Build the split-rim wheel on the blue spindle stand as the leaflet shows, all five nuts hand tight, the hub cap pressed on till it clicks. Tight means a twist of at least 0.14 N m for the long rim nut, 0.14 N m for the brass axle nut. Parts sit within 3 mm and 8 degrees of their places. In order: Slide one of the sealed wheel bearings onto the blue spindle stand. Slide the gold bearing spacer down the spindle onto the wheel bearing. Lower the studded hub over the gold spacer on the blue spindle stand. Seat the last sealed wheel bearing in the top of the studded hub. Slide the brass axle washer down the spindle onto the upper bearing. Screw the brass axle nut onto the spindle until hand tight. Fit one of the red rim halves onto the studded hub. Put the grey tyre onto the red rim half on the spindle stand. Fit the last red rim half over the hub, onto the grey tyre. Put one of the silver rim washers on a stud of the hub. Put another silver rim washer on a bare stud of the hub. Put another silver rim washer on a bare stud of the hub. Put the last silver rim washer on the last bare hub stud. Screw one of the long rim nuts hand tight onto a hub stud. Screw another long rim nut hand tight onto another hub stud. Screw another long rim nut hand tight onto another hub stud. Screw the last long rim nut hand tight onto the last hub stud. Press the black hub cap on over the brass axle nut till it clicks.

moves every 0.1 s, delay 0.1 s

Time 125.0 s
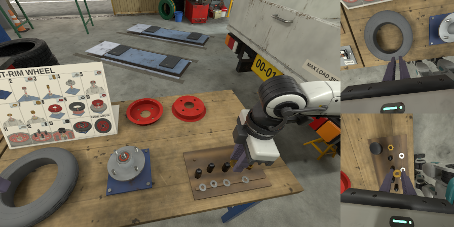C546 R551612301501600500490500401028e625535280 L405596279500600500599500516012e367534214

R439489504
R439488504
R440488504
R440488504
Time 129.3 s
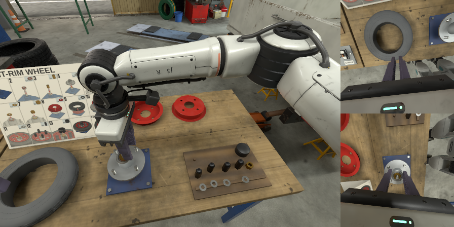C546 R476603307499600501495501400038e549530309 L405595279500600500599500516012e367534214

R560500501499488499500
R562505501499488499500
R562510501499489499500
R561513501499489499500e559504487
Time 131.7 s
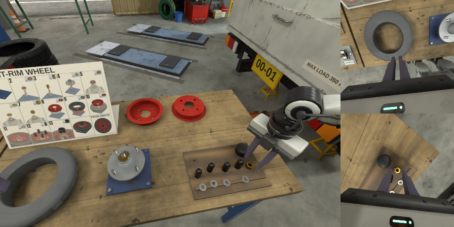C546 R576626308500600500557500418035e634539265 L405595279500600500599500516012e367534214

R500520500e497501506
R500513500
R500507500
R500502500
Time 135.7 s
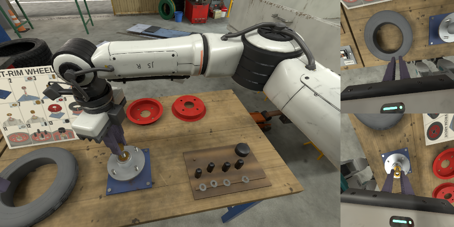C546 R467599307500600500523500597021e542530307 L405595279500600500599500516012e367534214

hold
R501506500
R501513499
R500514499
R500510500
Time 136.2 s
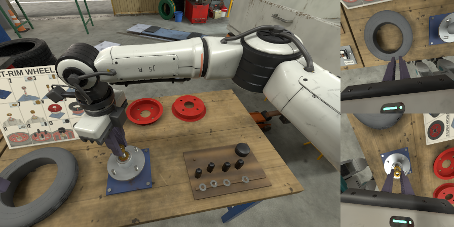C546 R467602307501600500524500597021e542532307 L405595279500600500599500516012e367534214

R500508500
R500507500
R500506500
R500505500
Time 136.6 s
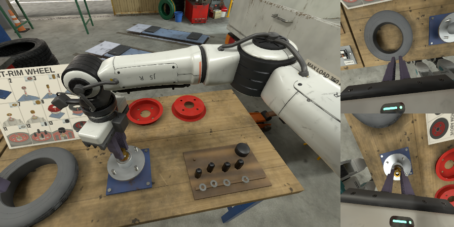C546 R467606307501600500524500597021e542534307 L405595279500600500599500516012e367534214

R500504500
R500504500500504500500e501499500
R500502500500523500500e501498500
R500501501500544500500
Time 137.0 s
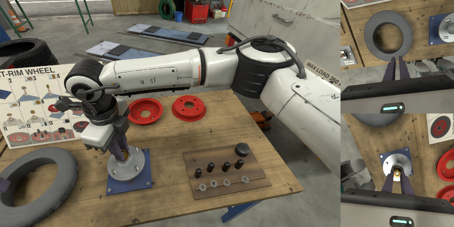C546 R467608307500600500526500597021e542534307 L405595279500600500599500516012e367534214

R500502501500553500500
R500502501500554500500
R500502501501555500500
R500502501501555500500
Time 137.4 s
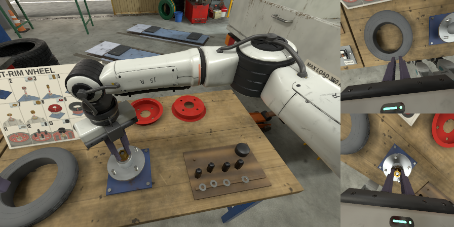C546 R467608307500600499584500554021e542534307 L405595279500600500599500516012e367534214

R500502501500555500500
R500502501500555500500e501496500
R500502501501555500500
R500502501501555500500
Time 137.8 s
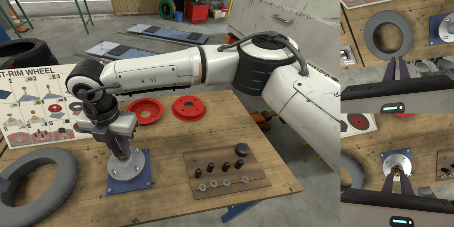C546 R467609307500600499597500474021e542533307 L405596279500600500599500516012e367534214

R501502501500554500500
R501502501500554499500
R501501501500555499500
R501501501500555500500
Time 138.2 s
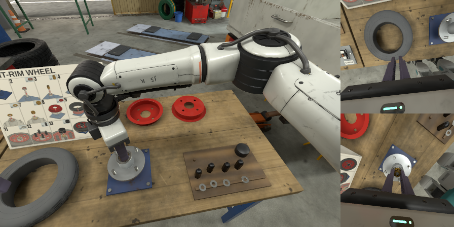C546 R467609307500600500546500411021e542532307 L405596279500600500599500516012e367534214

R501502501500555499500
R501502501500555499500e497492498
R501502500500554500500
R501502500500554499500
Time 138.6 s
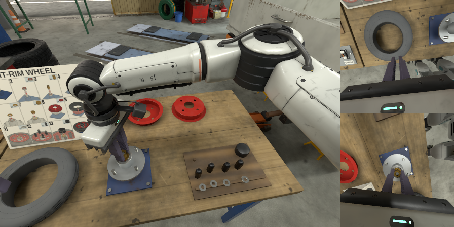C546 R467608307500600500464500407021e541529307 L405595279500600500599500516012e367534214

R501502500500554499500
R501502500500554500500
R500502500500555499500
R500501500500555499500
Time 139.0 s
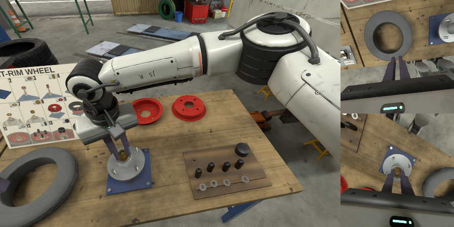C546 R467608307500600500407500463021e541526306 L405595279500600500599500516012e367534214

R500501500500554500500
R500501500500554500500
R500501500500555500500
R500501500500553499500
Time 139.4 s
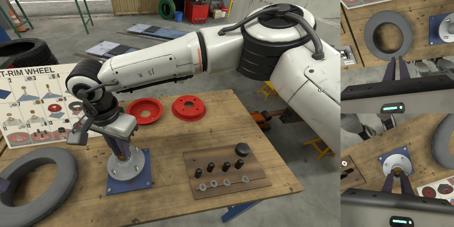C546 R467608307500600500410500544021e541524306 L405595279500600500599500516012e367534214

R500501500500547499500
R500501500500537500500
R500501501500521500500
hold
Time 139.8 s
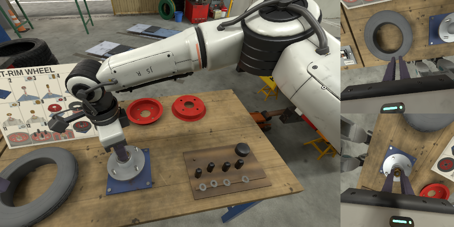C546 R467608307500600500461500592021e540521305 L405595279500600500599500516012e367534214

R500501501500501500500
hold
R500501501500500500510
hold
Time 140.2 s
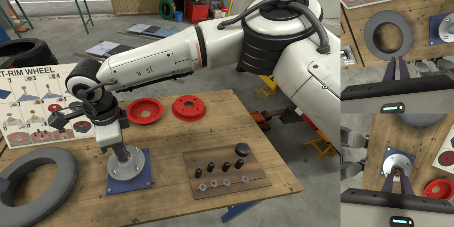C546 R467608307500600500467500594021e540521305 L405595279500600500599500516012e367534214

hold
hold
R500501500500496500500
R500500499500476500500
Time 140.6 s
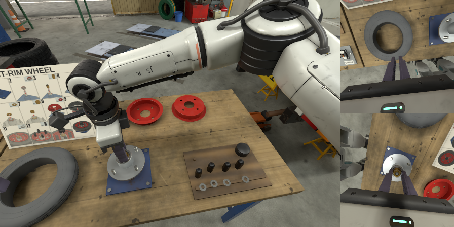C546 R468609307500600500466500594031e540521305 L405595279500600500599500516012e367534214

R500500499500456500500
R500500500500447500500
R500500501500446500500
R500500500500446500500
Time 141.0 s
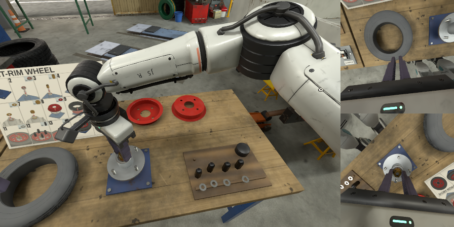C546 R468609307500600500416500554031e540524305 L405595279500600500599500516012e367534214

R500500500500446500500
R500500500500446500500
R500500500500445500500
R500500500500445500500
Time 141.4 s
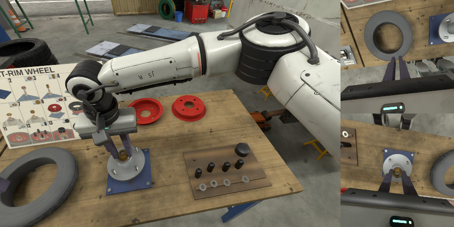C546 R467609307500600500403500474031e541526306 L405595279500600500599500516012e367534214

R500500500500446500500
R500500500500446500500
R500500500499446500500
R500500500499446500500
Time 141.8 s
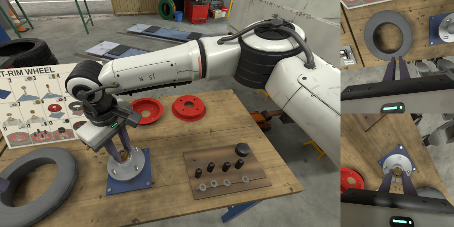C546 R468609307500600500454500411031e541529307 L405595279500600500599500516012e367534214

R500500500500446500500
R500500500500445500500
R500500500500445500500
R500500500500446500500
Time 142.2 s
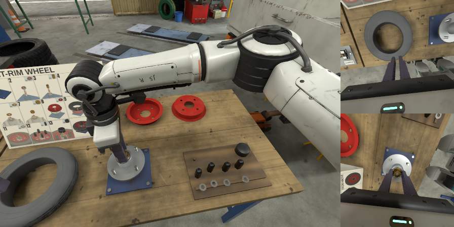C546 R468608307500600500536500407031e542531307 L405595279500600500599500516012e367534214

R500500500499446500500
R500500500499446500500
R500501500500446500500
R500501500500445500500
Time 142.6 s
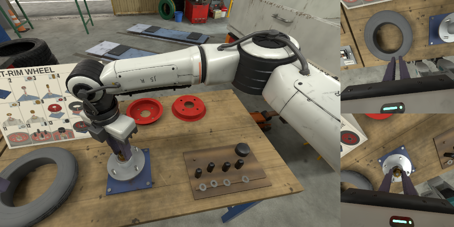C546 R468608307500600500593500463031e542533307 L405595279500600500599500516012e367534214

R500500500500445500500
R500500500500446500500
R500500500500448500500
R500500500500456500500
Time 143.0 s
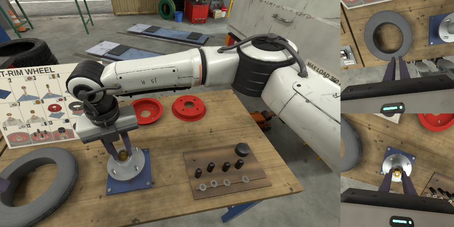C546 R468609307500600500590500544031e542534307 L405595279500600500599500516012e367534214

R500500500500467500500e500498500
R500500500500482500500
hold
hold
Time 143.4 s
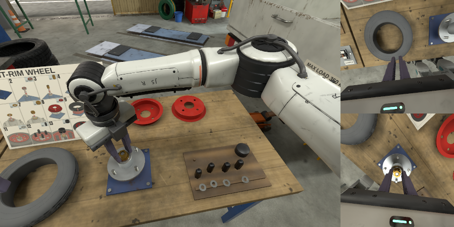C546 R468609307500600500565500576031e542534307 L405596279500600500599500516012e367534214

R500500500500500500479
hold
hold
hold
hold
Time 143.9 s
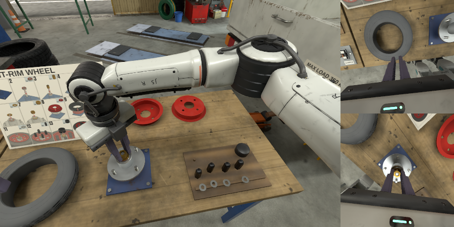C546 R467609307500600500564500576021e542534307 L405596279500600500599500516012e367534214

hold
R500500501500504500500
R500500501500524499500
R500500501500544499500
R500500501500553500500
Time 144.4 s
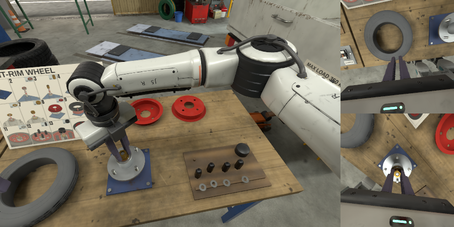C546 R467609307500600500576500565021e542534307 L405595279500600500599500516012e367534214

R500500501500555500500
R500500501500555500500
R500500501500555500500
R500500501500555500500
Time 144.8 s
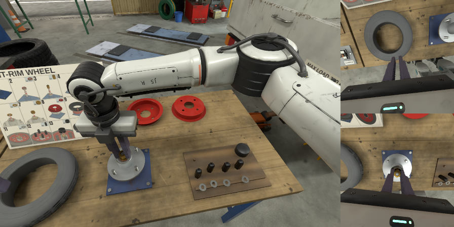C546 R467609307500600500599500489021e542534307 L405595279500600500599500516012e367534214

R500500501500554499500
R500500501500554499500e500494499
R500500501500554500500
R500500501500554499500
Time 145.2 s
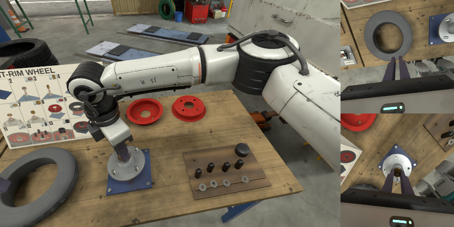C546 R467609307500600499559500419021e542532307 L405595279500600500599500516012e367534214

R500500501500555499500
R500500501500555499500
R500500501500554499500
R500500501500554499500
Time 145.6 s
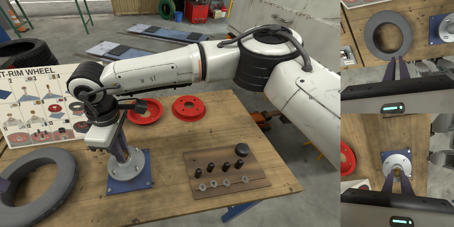C546 R467609307500600500480500402021e542530307 L405595279500600500599500516012e367534214

R500500501500555499500
R500500501500555500500
R500500501500554500500
R500500501500554499500
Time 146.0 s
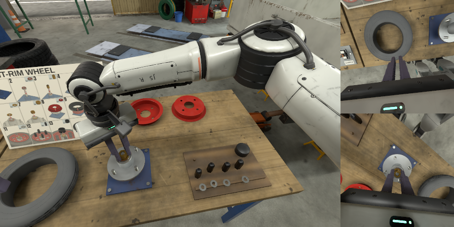C546 R467609307500600500414500450021e541529307 L405595279500600500599500516012e367534214

R500500501500554499500
R500500501500555499500e499491498
R500500501500555499500
R500500501500554499500
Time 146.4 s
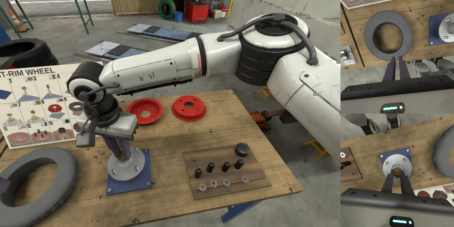C546 R467609307500600499405500530021e541526306 L405595279500600500599500516012e367534214

R500500501500552499500
R500500501500543499500
R500500501500531499510
R500500501500518499500
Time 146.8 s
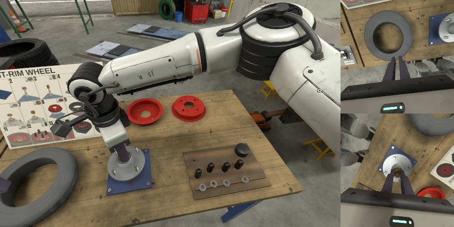C546 R467610307500600500451500587021e540524306 L405596279500600500599500516012e367534214

R500500501500507499500
hold
R500500499500500500500
hold
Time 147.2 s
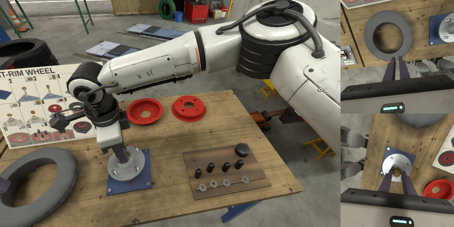C546 R467610307500600500467500594031e540523305 L405596279500600500599500516012e367534214

hold
hold
hold
R500500500500477500500
R500500500500454500500
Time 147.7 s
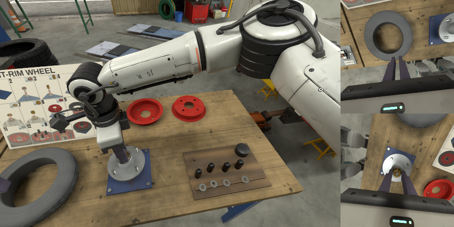C546 R467610307500600500467500594031e540523305 L405596279500600500599500516012e367534214

R500500500500446500500
R500500500500445500500
R500500500500446500500
R501500500500446500500
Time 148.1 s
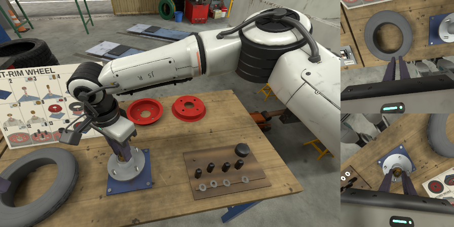C546 R467610307500600500411500545031e541526306 L405596279500600500599500516012e367534214

R500500500500446500500
R500500500500446500500
R500500500500445500500
R500500500500445500500
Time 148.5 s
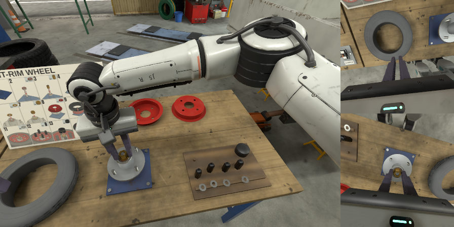C546 R467609307500600500407500464031e541528306 L405596279500600500599500516012e367534214

R500500500500446500500
R500500500500446500500
R500500500499446500500
R500500500499446500500
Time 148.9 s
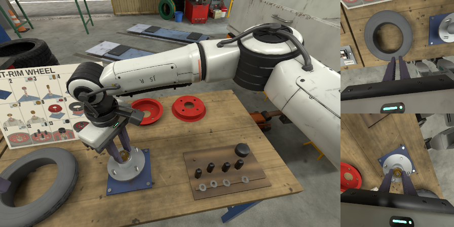C546 R467609307500600500464500407031e541530307 L405596279500600500599500516012e367534214

R500501500500446500500
R500501500500445500500
R500500500500445500500
R500499500500446500500
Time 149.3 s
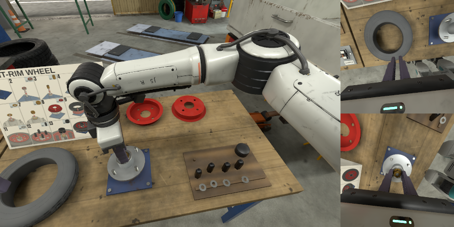C546 R468610307500600500545500411031e542532307 L405596279500600500599500516012e367534214

R500500499500446500500
R500501500499446500500
R500500500499446500500
R500500500500446500500
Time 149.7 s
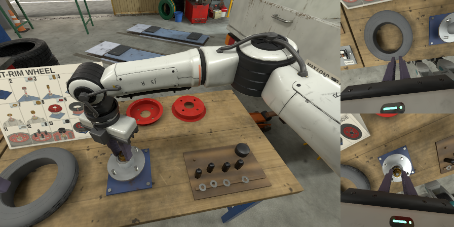C546 R468610307500600500596500473031e542534307 L405596279500600500599500516012e367534214

R500500500500445500500
R500500500500447500500
R500500500500456500500
R500500500500467500500
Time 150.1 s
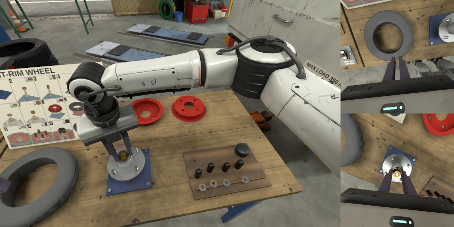C546 R467610307500600500585500553031e542535307 L405596279500600500599500516012e367534214

R500500500500482500500
hold
hold
R500500500500500500479
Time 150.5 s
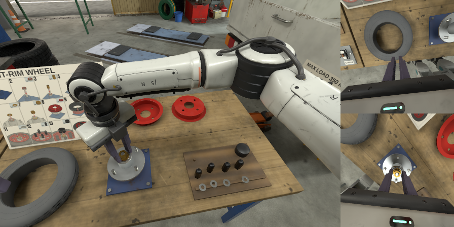C546 R468610307500600500565500576031e542535307 L405596279500600500599500516012e367534214

hold
hold
hold
hold
hold
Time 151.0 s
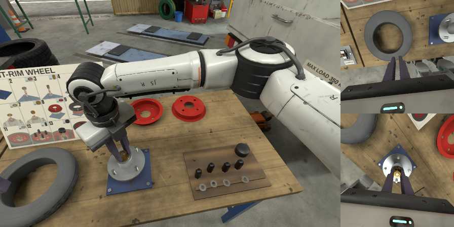C546 R467610307500600500565500576021e542535307 L405596279500600500599500516012e367534214

R500500500500504500500
R500500500500524500500
R500500500500544500500
R500500500500552500500
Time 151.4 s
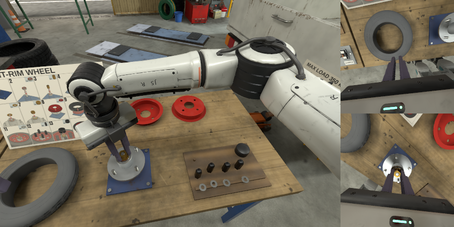C546 R467610307500600500582500558021e542535307 L405596279500600500599500516012e367534214

R500500500500554500500e500495500
R500500500500555500500
R500500500500554500500
R500500500500554499500
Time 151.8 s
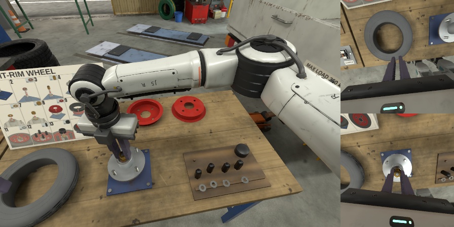C546 R467610307500600500598500479021e542534307 L405596279500600500599500516012e367534214

R500500500500555499500
R500500500500555500500
R500500500500554500500
R500500501500554499500e499495499
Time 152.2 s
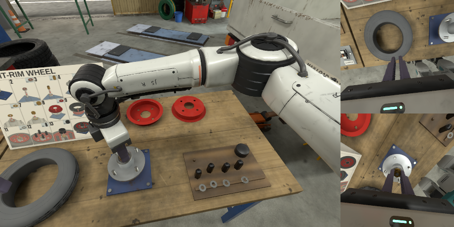C546 R467610307500600500550500413021e542534307 L405596279500600500599500516012e367534214

R500500501500554499500
R500500501500555499500
R500500501500555499500
R500500501500554499500
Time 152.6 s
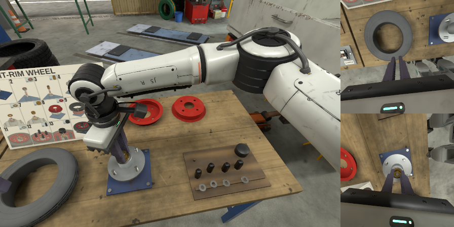C546 R467610307500600500469500405021e542532307 L405596279500600500599500516012e367534214

R500500501500554499500
R500500501500555499500
R500500501500555499500e498492498
R500500501500554499500
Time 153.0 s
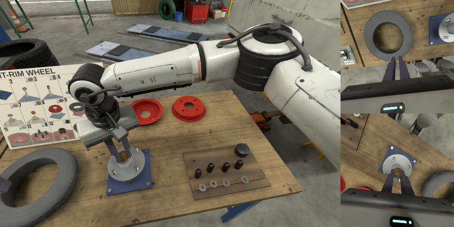C546 R467610307500600500409500459021e541530307 L405596279500600500599500516012e367534214

R500500501500554499500
R500500501500555499500
R500500501500555499500
R500500501500554499500
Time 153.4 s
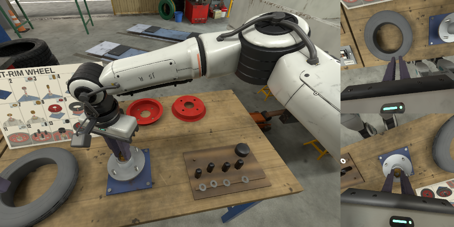C546 R467610307500600500408500540021e541527306 L405595279500600500599500516012e367534214

R500500501500552499500
R500500501500543499500
R500500501500532499510
R500500501500518499500
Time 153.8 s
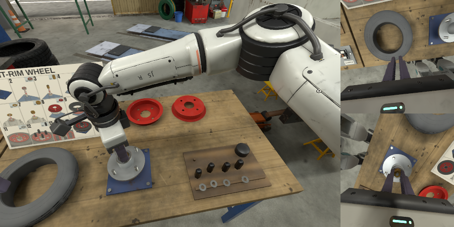C546 R467610307500600500456500590021e540524306 L405595279500600500599500516012e367534214

R500500501500507499500
hold
hold
hold
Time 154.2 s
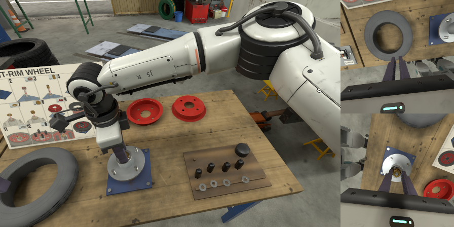C546 R467610307500600500467500594031e540523305 L405595279500600500599500516012e367534214

hold
hold
R501500500500477500500
R501500500500454500500
R500500500500446500500
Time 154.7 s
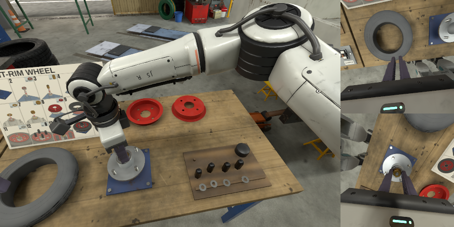C546 R468610307501600500445500583031e540524305 L405595279500600500599500516012e367534214

R499500500499445500500
R500500500499446500500
R500500500500446501500
R500500500500445501500
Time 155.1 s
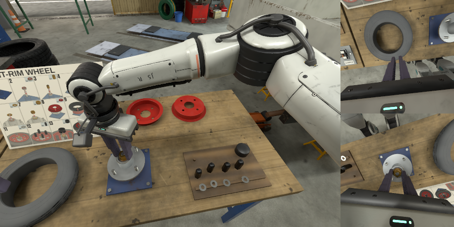C546 R468610307501600499401501516031e540527306 L405595279500600500599500516012e367534214

R500500500500446500500
R500500500500446500500
R500500500500446500500
R500500500500446500500
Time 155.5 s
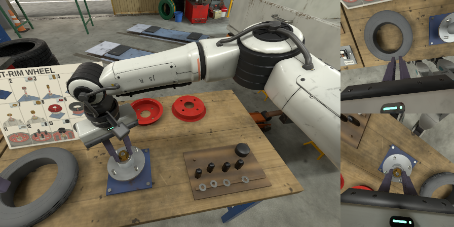C546 R468610307500600500422500437031e541529307 L405595279500600500599500516012e367534214

R500500500500445500500
R500500500500445500500
R500500500499448500500
R500501500499457500500
